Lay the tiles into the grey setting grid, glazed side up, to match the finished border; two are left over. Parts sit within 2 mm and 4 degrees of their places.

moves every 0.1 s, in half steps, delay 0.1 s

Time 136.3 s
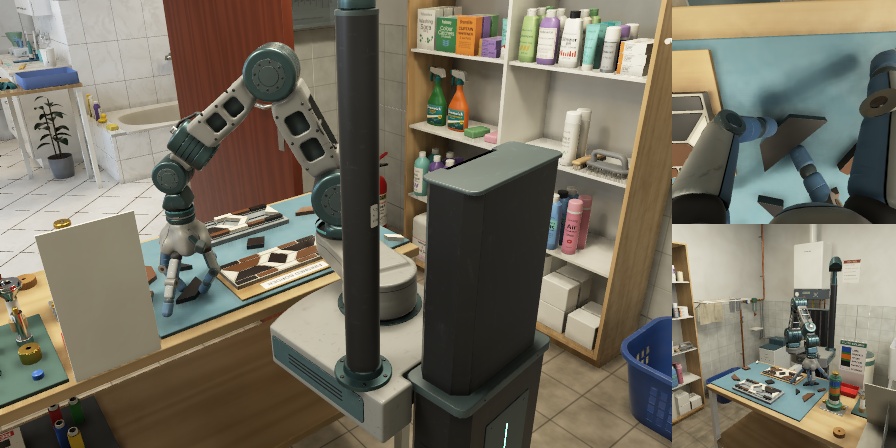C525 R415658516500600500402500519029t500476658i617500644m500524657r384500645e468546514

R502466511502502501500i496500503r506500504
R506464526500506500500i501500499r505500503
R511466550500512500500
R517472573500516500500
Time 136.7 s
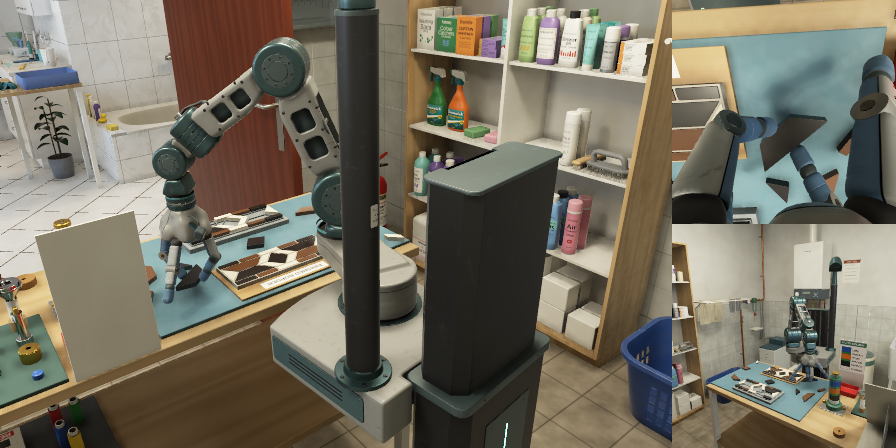C525 R416651520500600500402500522029t500476658i613500647m500524657r391500649e473544515

R521482594500522500500
R525494609500524500500e519510543
R527500617500526500500
R527500617500526500500
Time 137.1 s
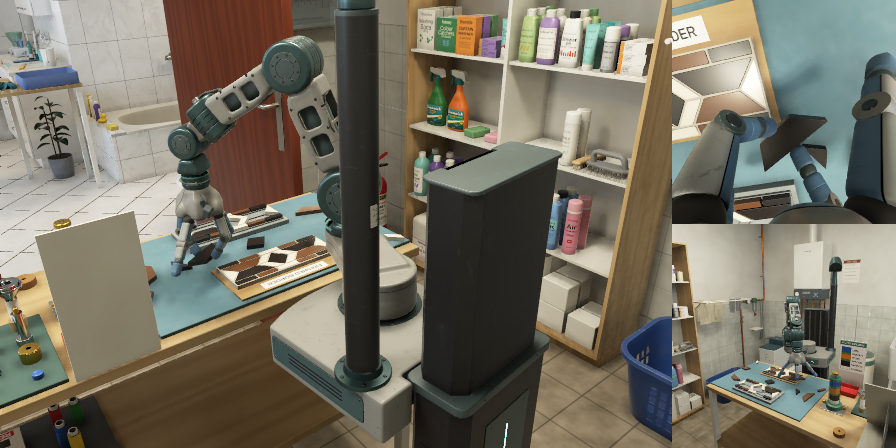C525 R420649541500600500407500537029t500476658i615500646m500524657r392500650e478544521

R526500615500526500500
R526500615503526500500
R528500616503526500500
R526500615500526500500
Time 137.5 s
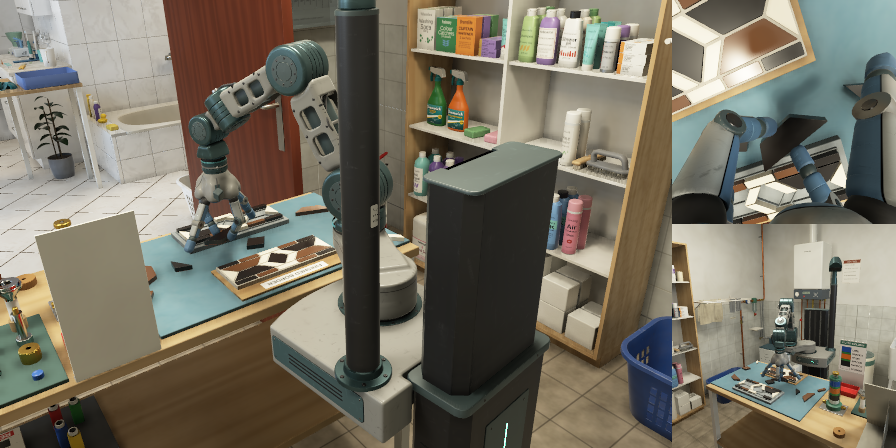C525 R425648566500600500416500554029t500476658i615500646m500524657r392500650e479547531

R526500615500526500500
R525500616502526501500
R525500616502526501500
R526500612503526500500
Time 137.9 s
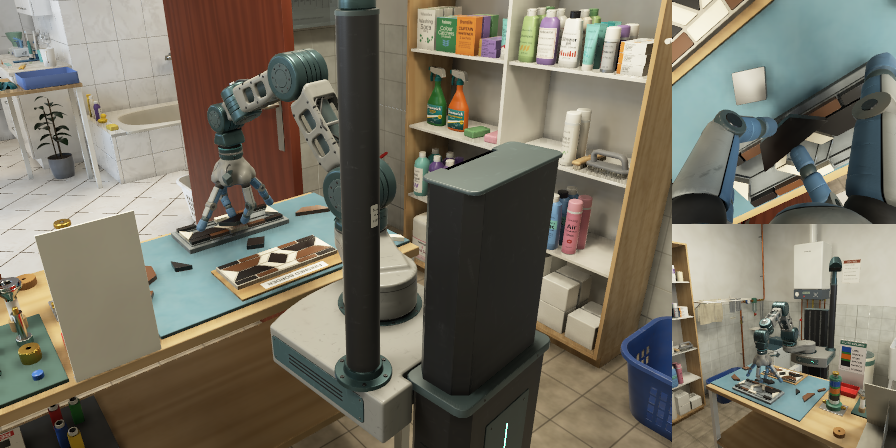C525 R430648590500600499428500569029t500476658i615500646m500524657r392500650e478552543

R522500599503522500500
R518502582502518501500
R513514558500512500500
R509524536500508500500
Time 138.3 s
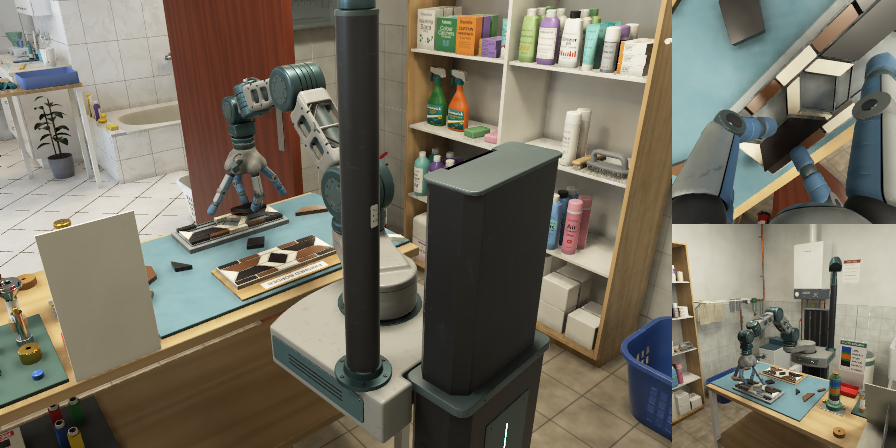C525 R435649610500600499439500579029t500476658i615500646m500524657r392500650e476561554

R501518516503504500500
R499506504
hold
hold
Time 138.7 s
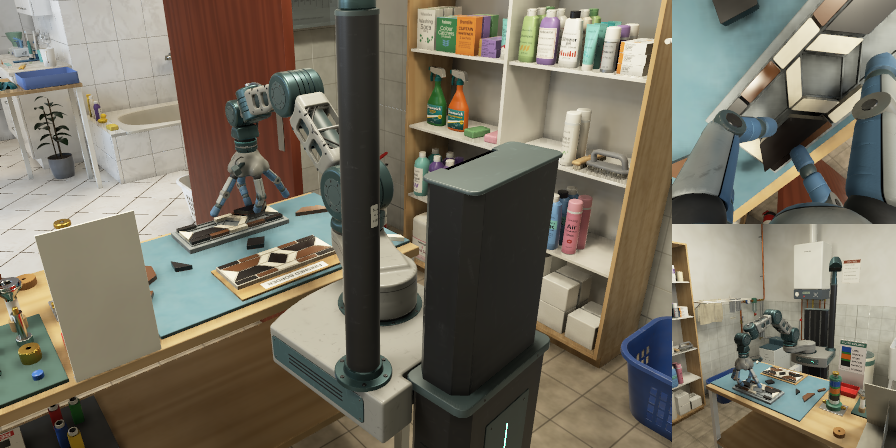C525 R435652613500600500441500581029t500476658i615500646m500524657r392500650e475564558

R503502500
R503504500
hold
R500502500
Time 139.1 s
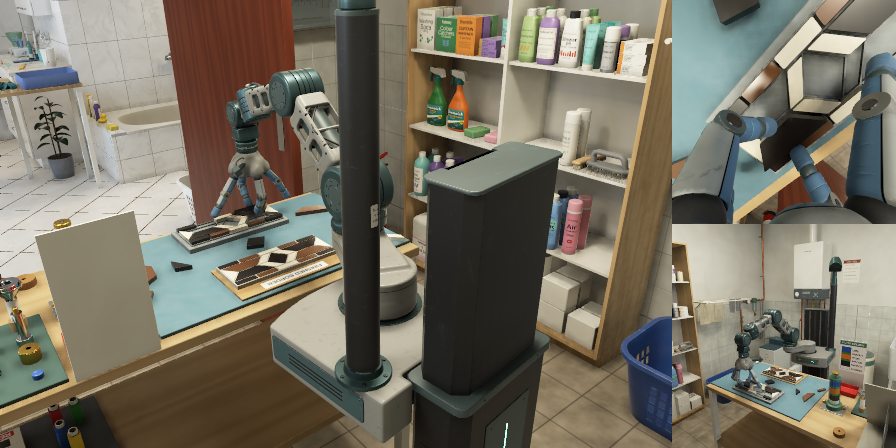C525 R436653613500600500441500581029t500476658i615500646m500524657r392500650e475564558

R500502500
hold
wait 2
Rt500502499m500497499
Rt500501500m500501500
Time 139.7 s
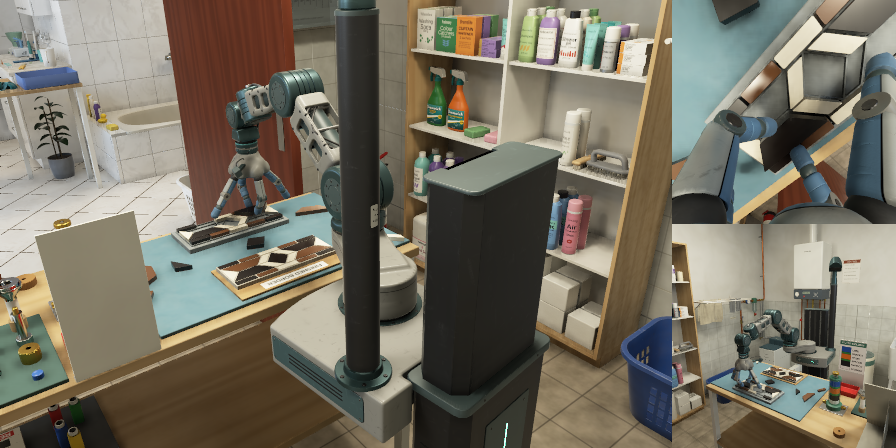C525 R436653613500600500441500581029t500476658i615500646m500524657r392500650e475564558

Rt500498500m500502500
Rt500496500m500504500
Rt500495500i501500499m500503500r498500499
Ri505500496r491500494
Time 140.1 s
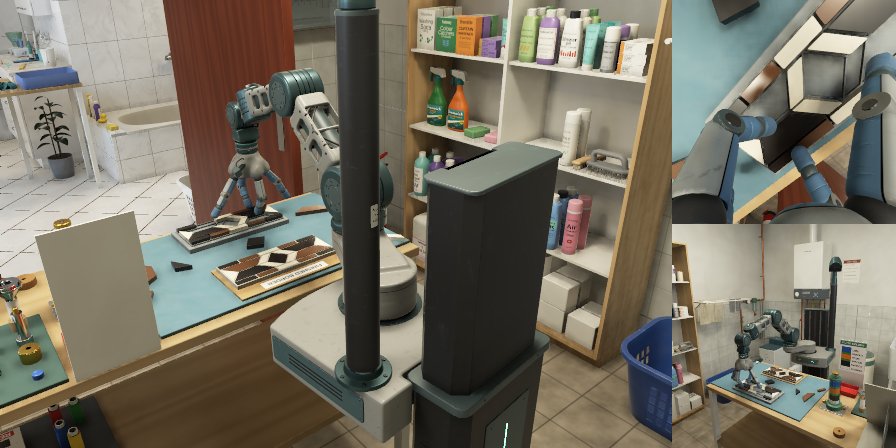C525 R436653613500600500441500581033t500474658i615500646m500526657r392500650e475564558

Ri506500495r489500492
Ri506500495r489500492
R500492500i505500495r492500493
R500480500i504500496r494500495
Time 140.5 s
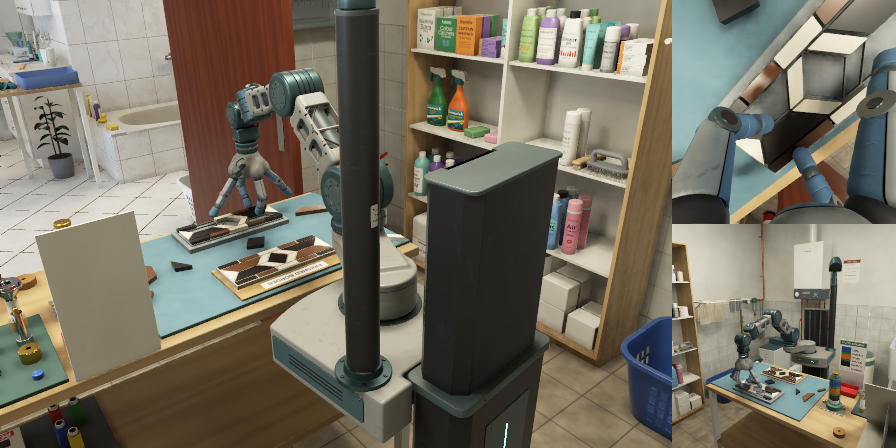C525 R436653613500600500441500581039t500471658i620500642m500529658r382500643e475564558

R504474501499500502500m500501500
R515480503499504502500
R535490510499508502500m500501500
R553496516498512503500
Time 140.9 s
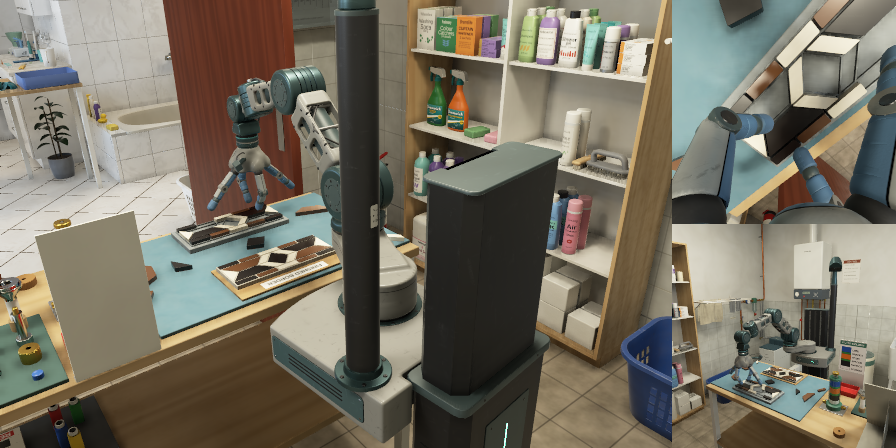C525 R437649614499600500442500582040t500471658i624500638m500529658r376500638e477563557

R572500519497518505500
R590500525495524507500e567492516
R597500525495524507500e574494516
R601502528497524508500e571494514
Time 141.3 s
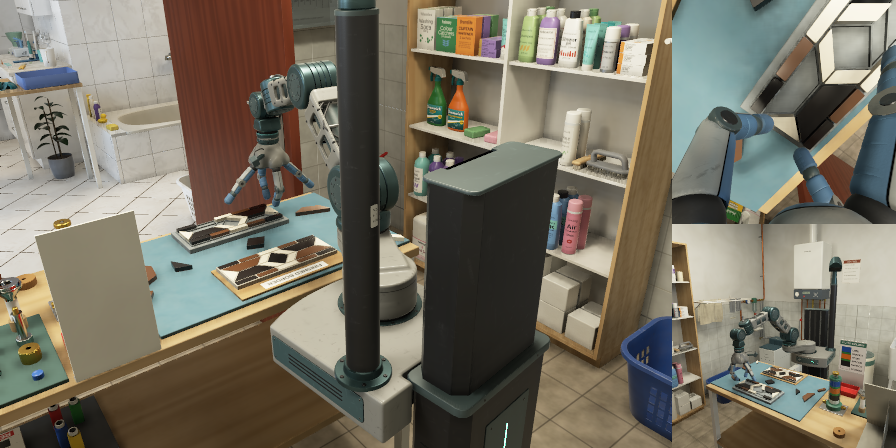C525 R451649618496600498453500588040t500471658i624500638m500530658r376500638e487561559

R591510523497524508500
R578520521497520508500
R562530517497516505500
R542534513499510502500
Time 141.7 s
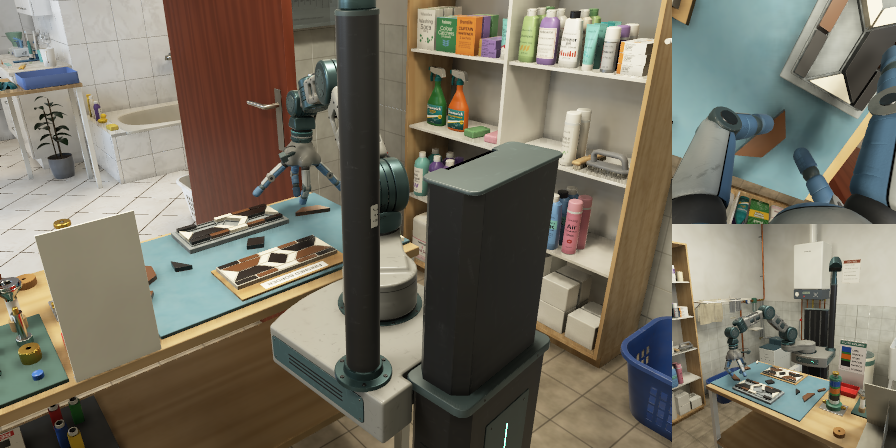C525 R470651623490600497468500595040t500471658i624500638m500530658r376500638e500560563

R521526505500506500500
hold
R503502500
hold
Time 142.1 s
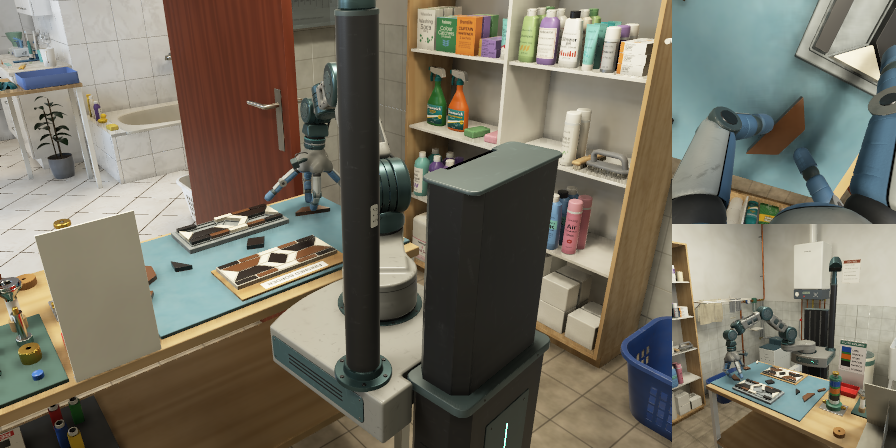C525 R476656625489599497473500596040t500470658i624500638m500530658r376500638e503562565

hold
R500508500
R500516500t500501500m500499500
R500520500
R500516500t500506500m500495500
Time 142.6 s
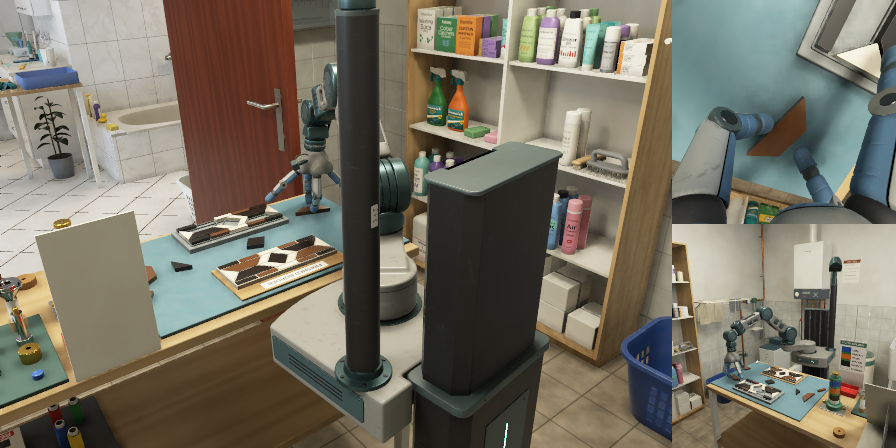C525 R476657625489599497473500596040t500471658i624500638m500530658r376500638e503562565

Rm500495500
Rt500506500m500495500
Rt500506500m500495500
Rt500503498i500500501m500496498
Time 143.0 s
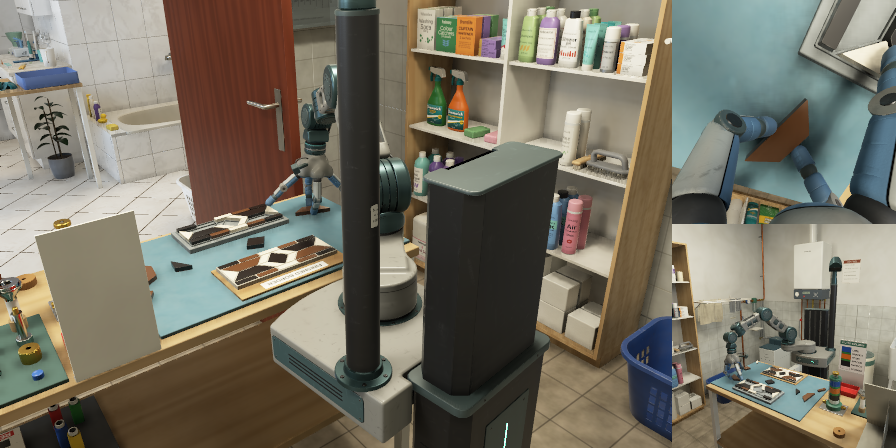C525 R476659625489599497473500596031t500476658i624500638m500526658r376500638e503563566

Rt500504497i496500503m500493496r505500504
Ri493500506r507500506
R500498500t500506498m500492497
R500492500i494500505r507500505
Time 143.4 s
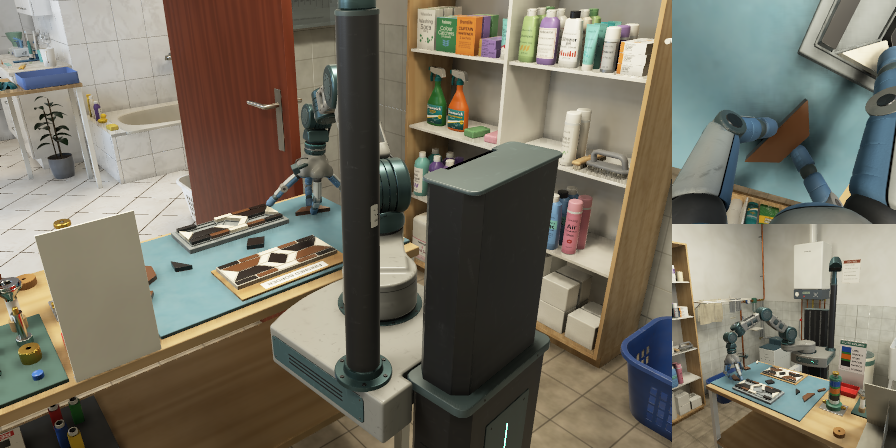C525 R476660625489599497473500596029t500477657i620500641m500525657r380500641e503563566

R500482500i493500505r507500505
R498472499i493500505r507500505
R487466494499496502500i493500505r505500504
R473464486499492502500r504500503
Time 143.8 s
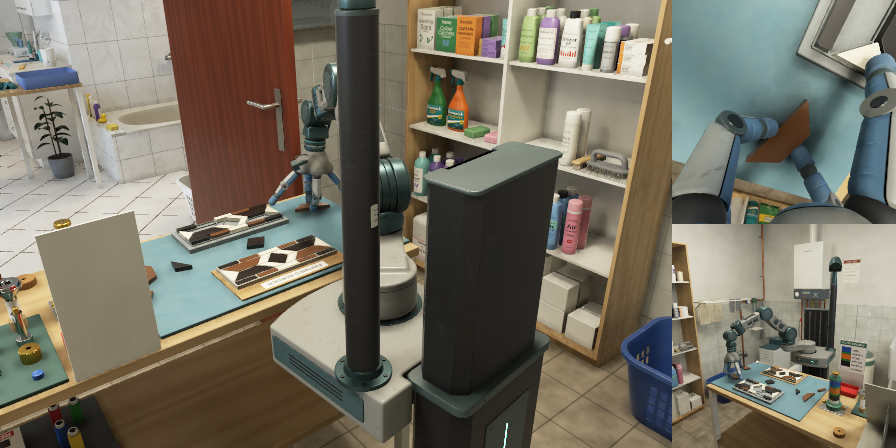C525 R476656625489599497473500596029t500477657i613500647m500525658r388500647e503562565

R450466474500486500500
R427470461500478500500
R403482450500472500500
R392494445500470500500
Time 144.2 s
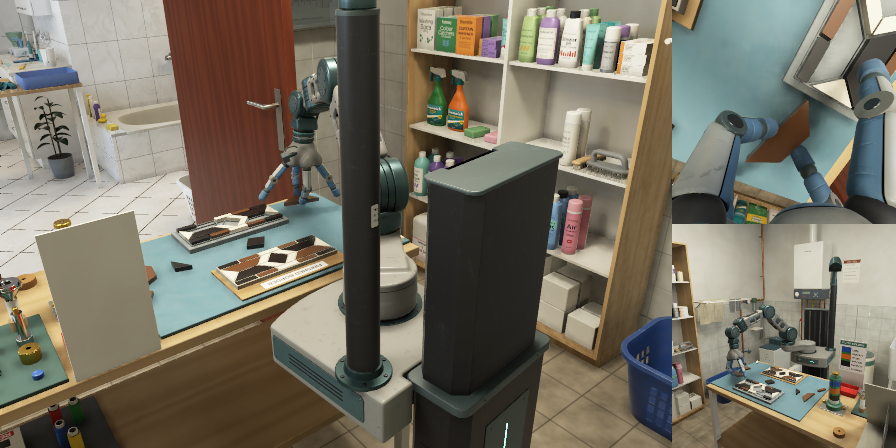C525 R466649620489599496464500593029t500478657i608500650m500525658r391500650e499558561

R398500447500470500500
R416504455500476500500
R443514469500484500500
R464524482500490500500
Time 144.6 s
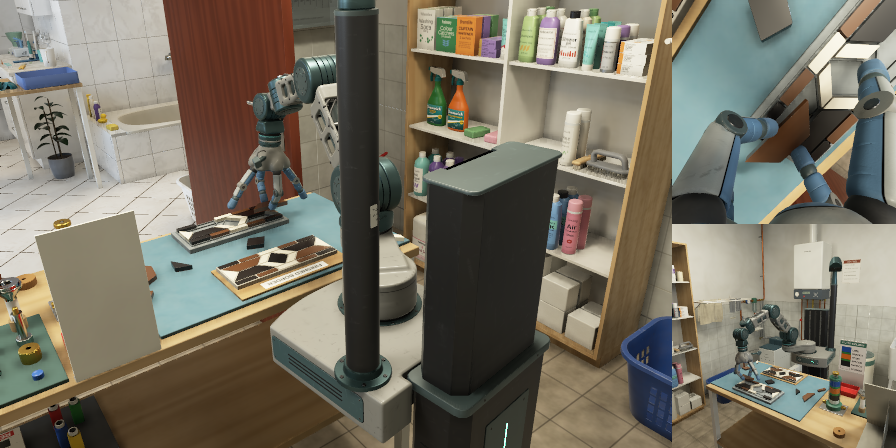C525 R445649609490599494445500584029t500478657i608500650m500525658r391500650e488557556

R481518492499494502500
hold
R503500500
hold
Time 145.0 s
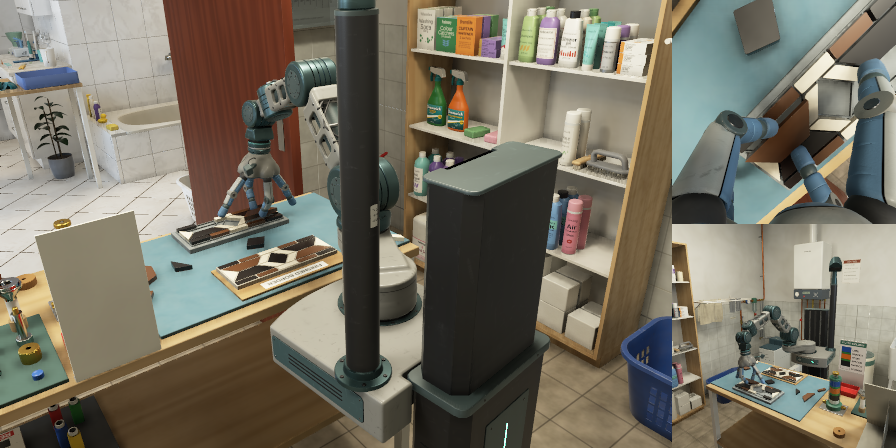C525 R441652606490599493441500581029t500478657i608500650m500525658r391500650e484559556

R500500500
R500500500
R501502498
R501504498501500498500
R501504498
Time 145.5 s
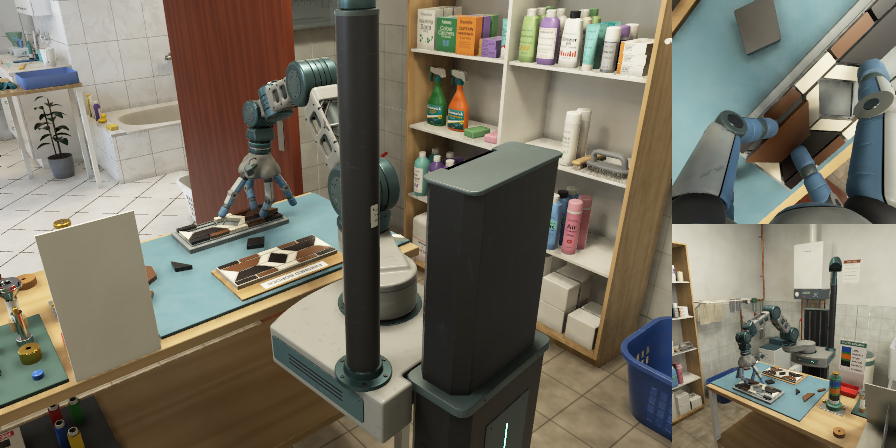C525 R441652606490599493441500581029t500478657i608500650m500525658r391500650e485559556

hold
hold
R502500501
hold
hold
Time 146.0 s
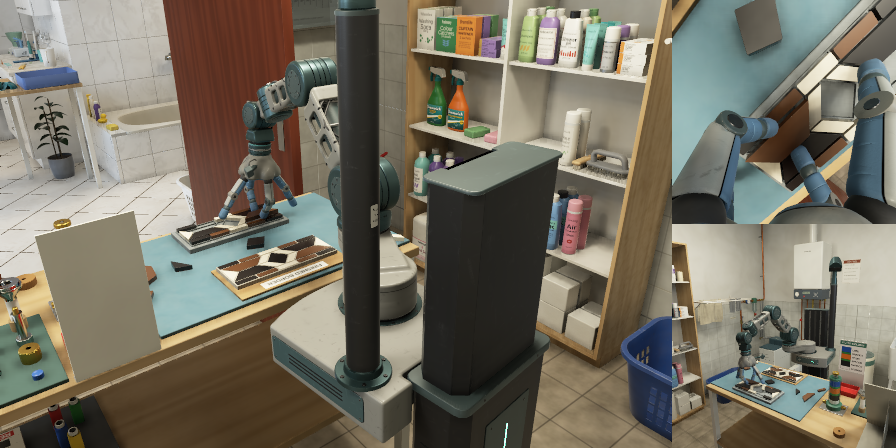C525 R441653606491599494441500581029t500478657i608500650m500525658r391500650e484559556

Rt500503499m500493498
Rt500501500m500498500
Rt500499500m500501500
Rt500497500m500503500
Rt500496499m500505499
hold
Rt500498500m500503500
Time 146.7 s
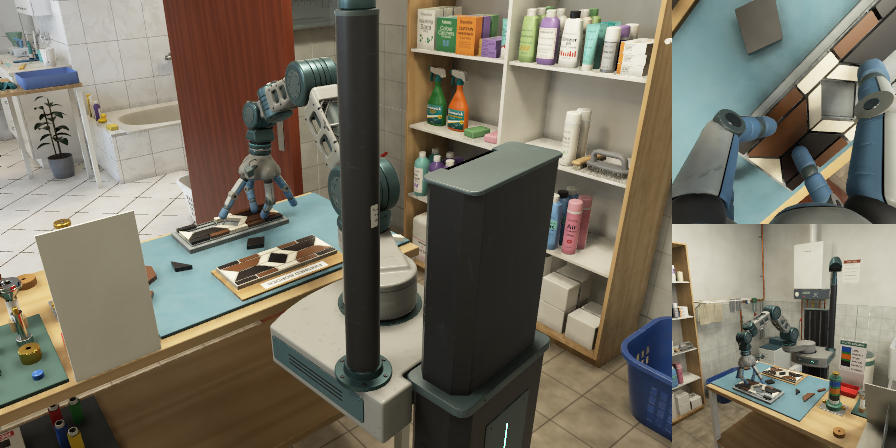C525 R441653606491599494441500581034t500474658i608500650m500528658r391500650e484559556

Rt500498500i508500495m500499500r493500495
R500498500i512500492m500499500r489500492
R500488500i511500491r488500491
R501476498t500504500i510500492m500495500r490500492
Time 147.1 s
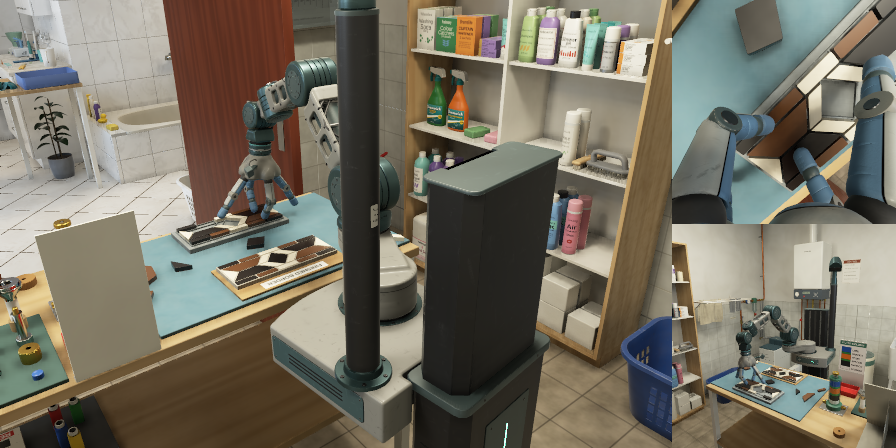C525 R441653606491599494441500581039t500472657i614500646m500529657r386500646e484559556

R511476495500504500500
R527484490500508500500t500504500m500495500
R554494482501514498500t500504500m500495500
R579498472500520497500t500502500m500496499e555468471
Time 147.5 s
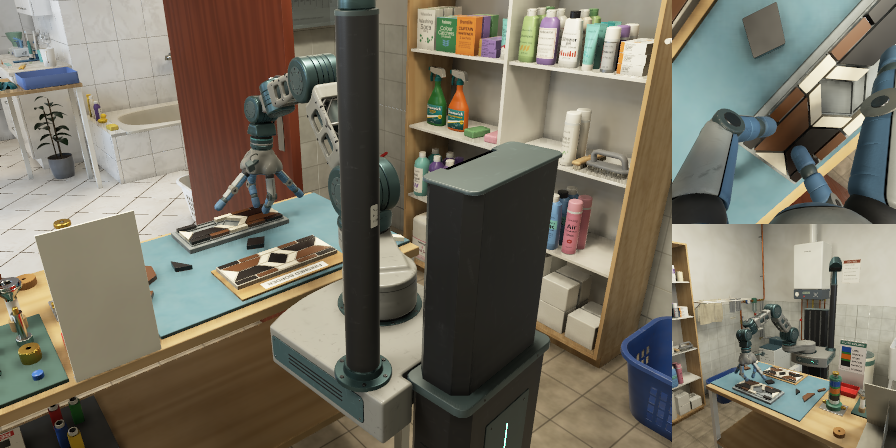C525 R444649605491599494443500582030t500475657i623500639m500525657r377500639e487556554

R600498463501526496500t500504499i497500503m500494498r503500502e568464463
R615498459501530496500t500501499i500500499m500498499r500500499
R620500455501530496500t500503499i498500502m500496499r502500502
R620500455501532496500t500500501i501500499m500500501r498500499
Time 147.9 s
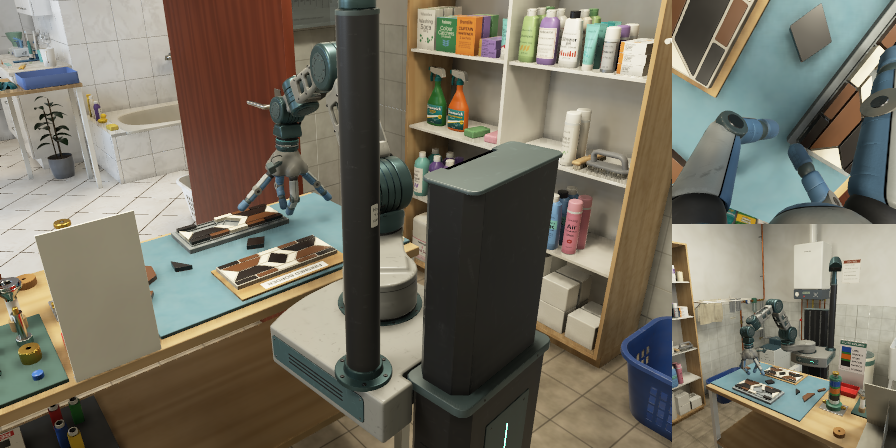C525 R464649598492600497459500591022t500479657i623500640m500520656r378500640e500548546

R622500457501532496500t500502500i498500501m500497499r503500502
R622500457501532496500t500498501i502500498m500502501r498500498
R622500457499532494500t500499500r498500498
R622500457499532494500t500499501i502500498
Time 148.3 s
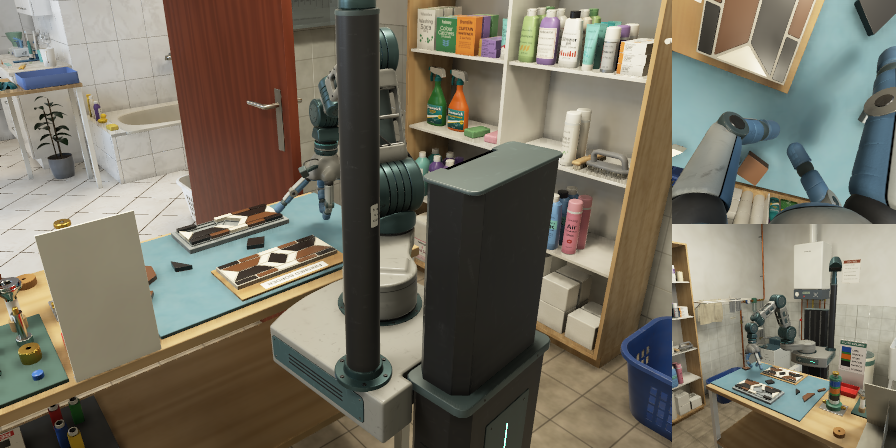C525 R490649589494600500482499598019t500480657i622500640m500518656r379500640e515542535

R622500457499530494500
R619502457499530494500
R606514462499528494500
R585526470498524496500
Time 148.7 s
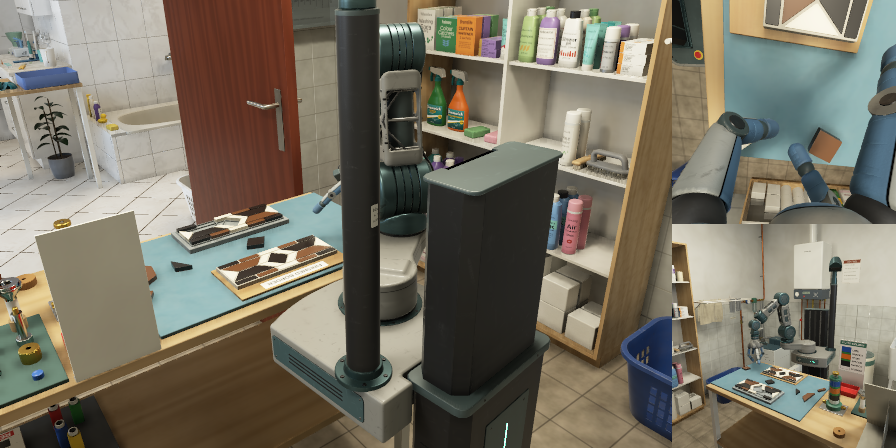C525 R516649581497600501504499600022t500479658i624500638m500520657r376500638e527539524

R559532479498516496500
R536530487498510496500
R517518493
hold
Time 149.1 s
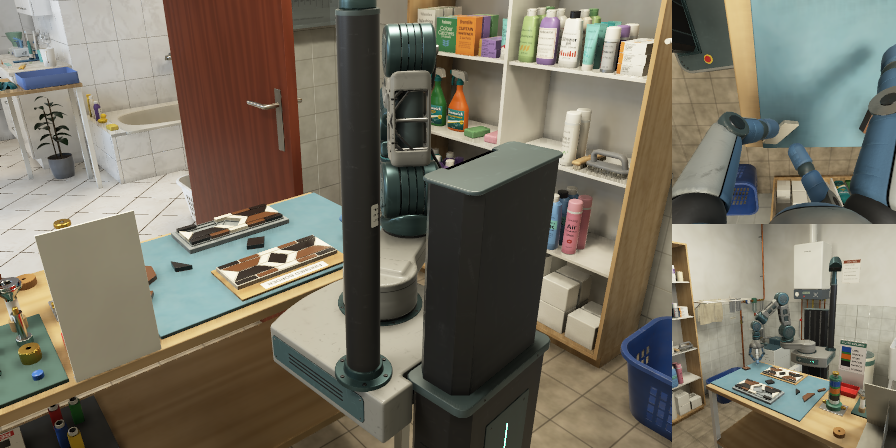C525 R530655576500600500517500598022t500479658i624500638m500520657r376500638e531540524

hold
R499500502
hold
R500504500
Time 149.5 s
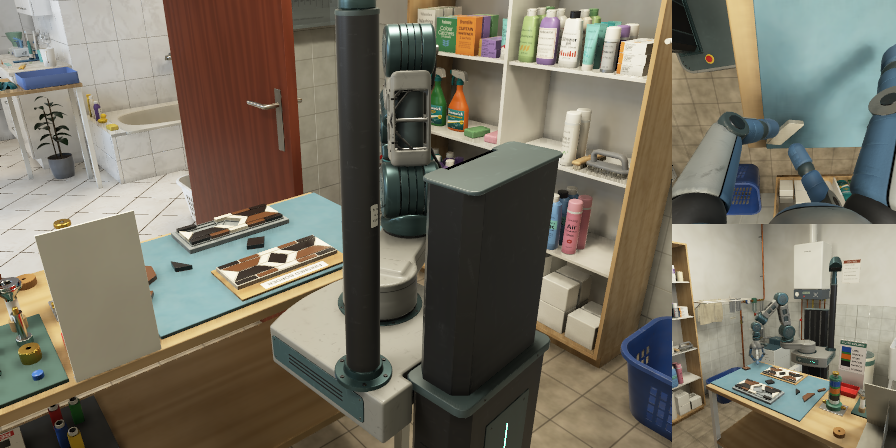C525 R530656575500600500518500598022t500479658i624500638m500520657r376500638e531540524

R500512500
R500518500t500503499i499500501m500498499r501500501
R499518502i497500503r504500503
R500512500t500505500i501500500m500496501r499500500
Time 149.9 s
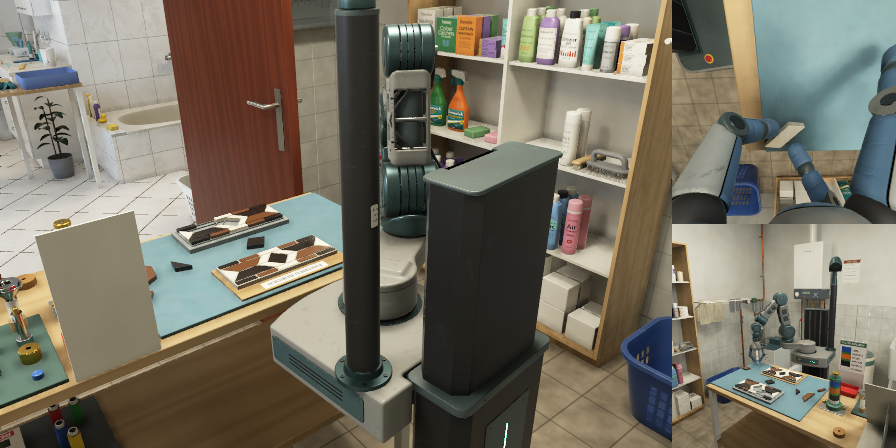C525 R530658576500600500518500598021t500480658i624500638m500520657r376500638e531540526

R500504500t500504500i501500499m500497501
Rt500504500m500497501
Rt500505500m500495500
Rt500501500m500497499
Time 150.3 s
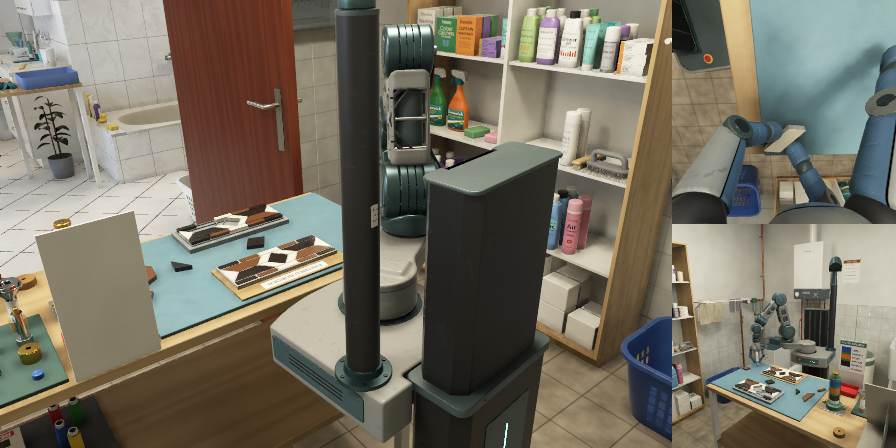C525 R530660576500600500518500598014t500484657i624500638m500517658r376500638e531540528

Rt500501499i497500503m500497498r502500502
Ri496500503r503500503
R500496500i495500504r504500503
R500488500i495500504r503500503
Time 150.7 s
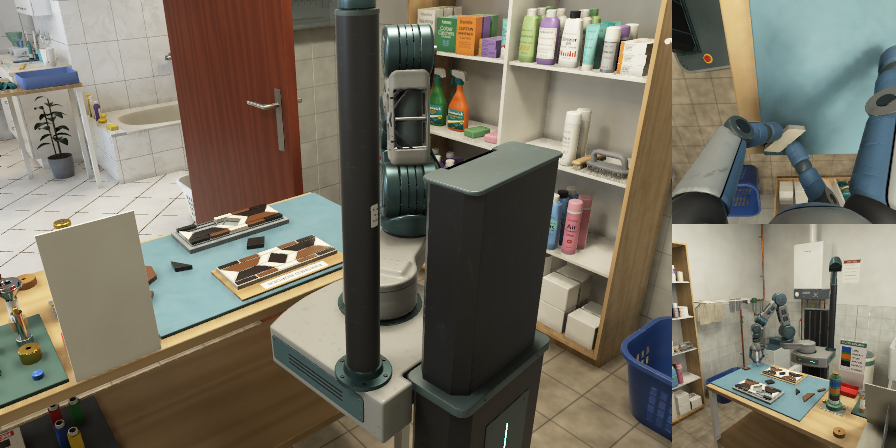C525 R530660576500600500518500598013t500485658i622500640m500516658r377500639e531540528

R500478500
R493470503502502501500t500502499r504500504e506496475
R480464503502506501500i498500502r502500501
R461464507499514502500
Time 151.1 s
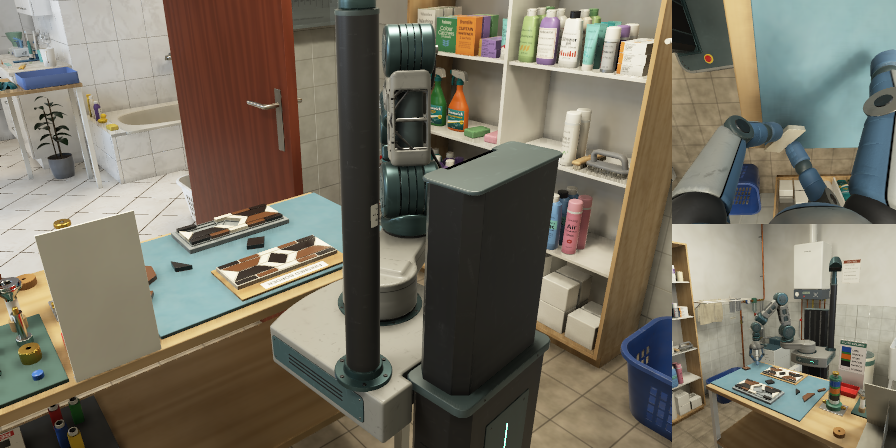C525 R530655576500600500518500598013t500485658i617500644m500516657r380500642e532540524

R434468514499524502500
R409478521500532500500
R391490523500540500500
R379498525500544500500
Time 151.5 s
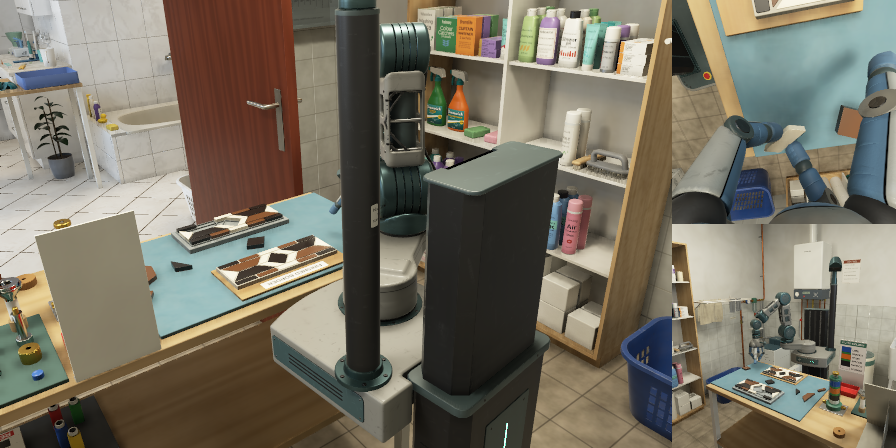C525 R517649578499600501534500594012t500485657i616500645m500516657r382500643e526539522

R377502525499544502500
R375500524500544503500
R377500525502544501500
R377500525502544501500
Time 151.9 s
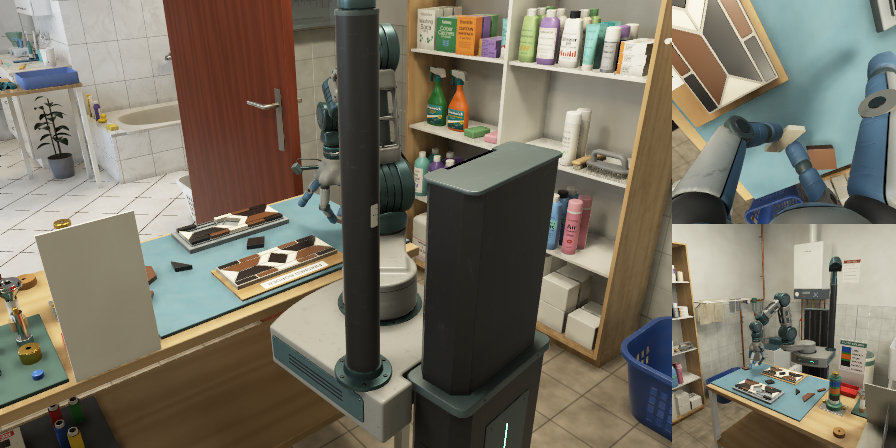C525 R491649583499600500562500578012t500485657i616500645m500516657r382500643e511540529

R377500525502544501500
R378500523502544501500
R377500525503544502500
R377500525503544502500e426524528
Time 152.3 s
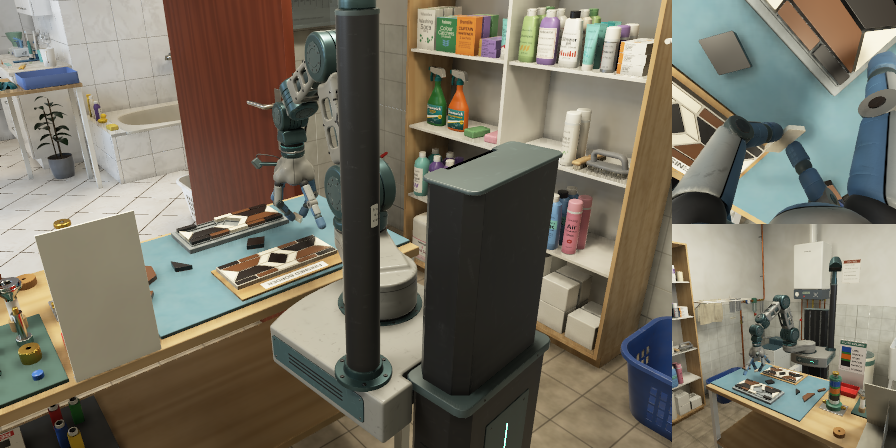C525 R465649588499600501584500554012t500485657i616500645m500516657r382500643e495543536

R377498525502546501500
R377498525502544501500
R375500524503544500500
R384502521503542500500
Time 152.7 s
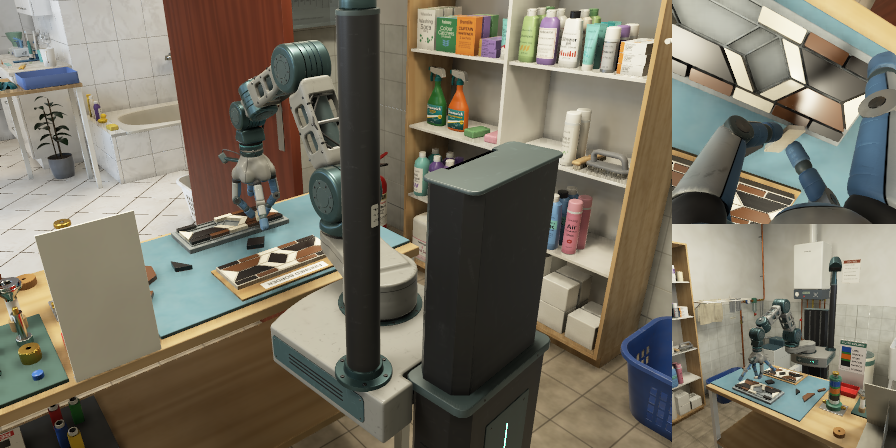C525 R438648593500600502597500524012t500485657i616500645m500516657r382500643e477549541

R403502519503536502500
R427508517503526502500
R450518511502518501500
R471522506502510501500
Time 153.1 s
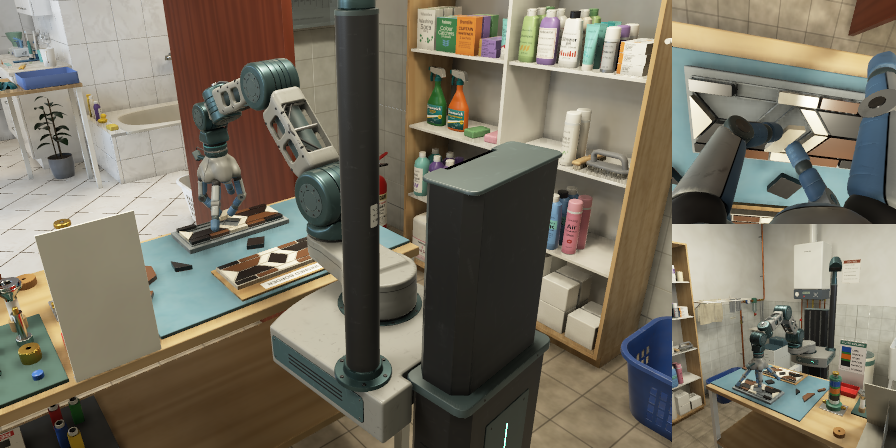C525 R417649597500600503600500498012t500485657i616500645m500516657r382500643e462558545

hold
hold
R502500501
hold
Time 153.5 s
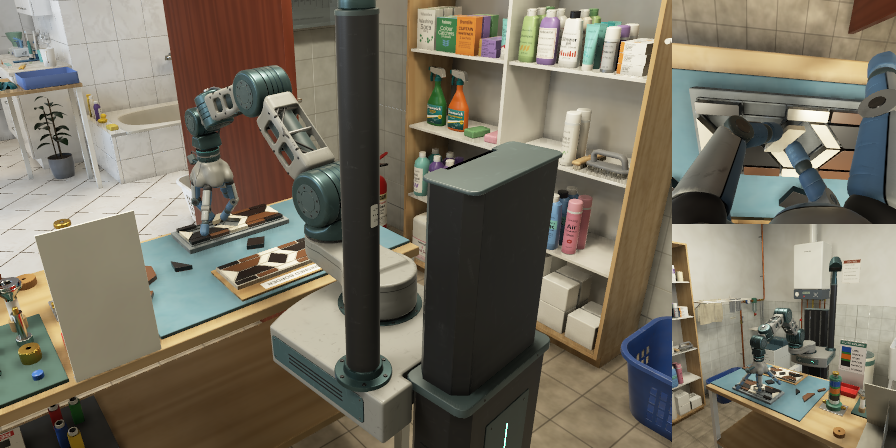C525 R414652597500600503600500493012t500485657i616500645m500516657r382500643e459560546

hold
R500504500
R499512502
R499514502
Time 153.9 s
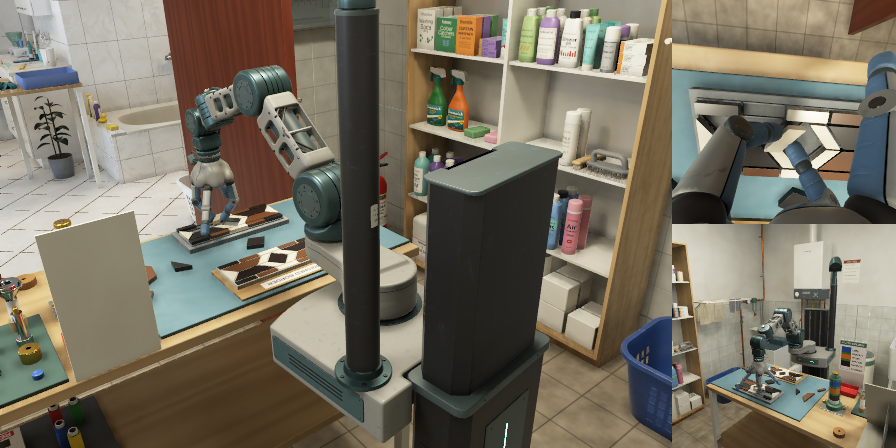C525 R414653598500600503600500493012t500485657i616500645m500516657r382500643e459561546

R500512500
R501508498
R500506500
R500502500
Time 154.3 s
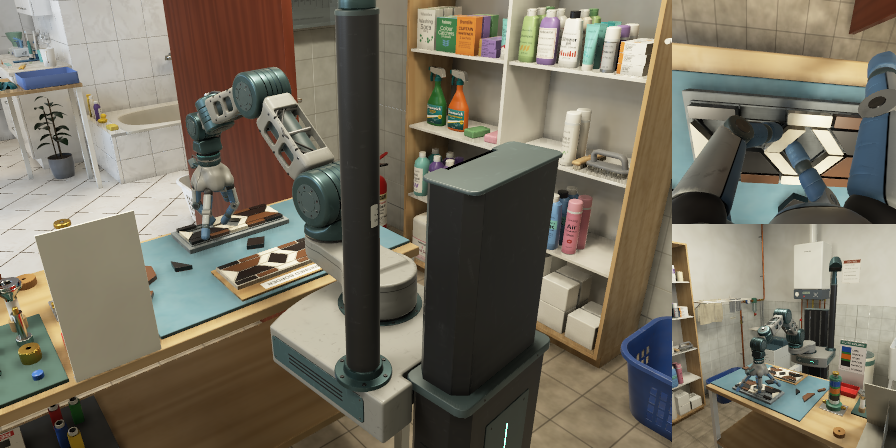C525 R414655598500600503600500494012t500485657i616500645m500516657r382500643e458562546

hold
hold
Rt500501499m500499499
Rt500501500m500501500
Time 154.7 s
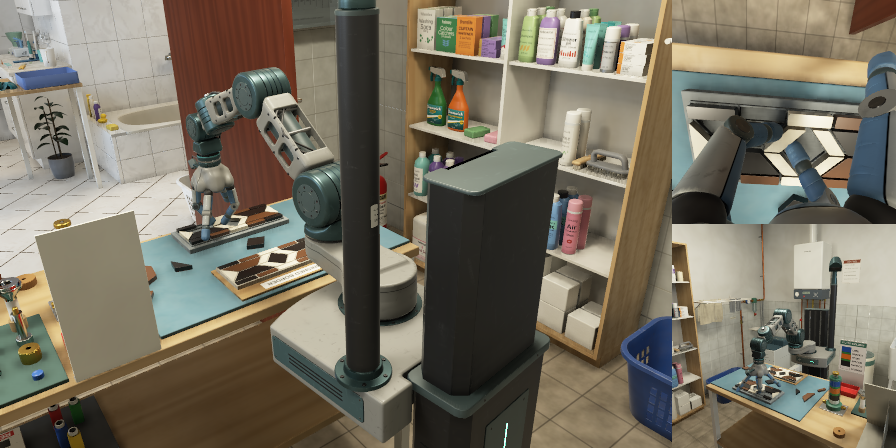C525 R414656598500600503600500494012t500485657i616500645m500516657r382500643e458562546

R501500498t500498500m500502500
Rt500496500m500503500
hold
Rt500497500i503500498r498500498
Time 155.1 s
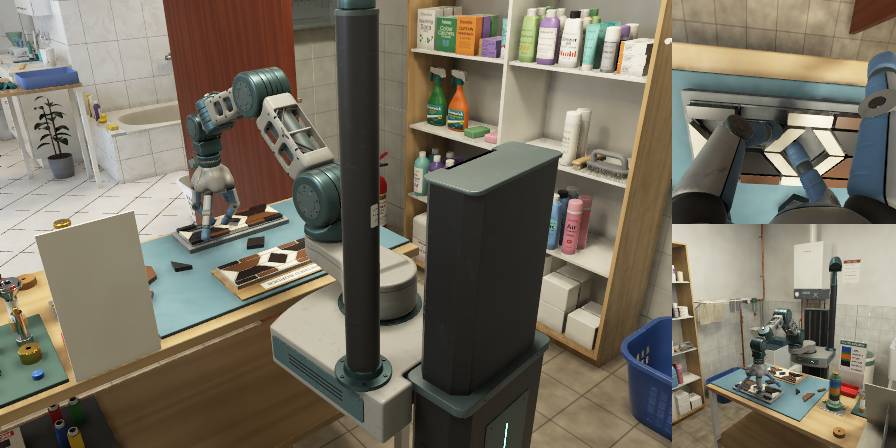C525 R414656598500600503600500494016t500483657i616500645m500519657r382500643e458562546

R500492500i505500496r497500497
R500480500
R497470493t500499500i504500497m500501500r497500497
R494466481t500499500i503500497
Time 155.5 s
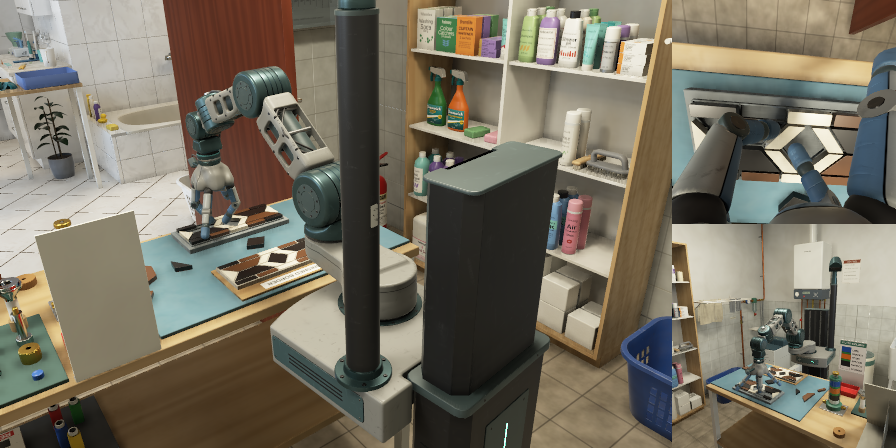C525 R414654597500600503600500494021t500480657i620500642m500520657r379500641e458561546

R489474460498498499500i503500497r498500498
R484488437497496500500r498500498
R476496414496494499500
R471498396496496499500i501500499
